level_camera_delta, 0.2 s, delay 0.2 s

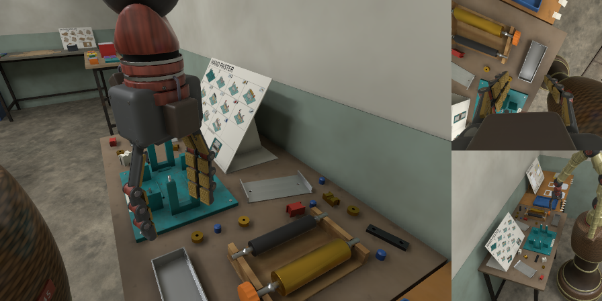R -78 244 277, 0 100 0, -63 0 -77, 84. Base. Camera 433, -2 49 87, 100 3 0

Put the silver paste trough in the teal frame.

R489583483500537499500 B500500500
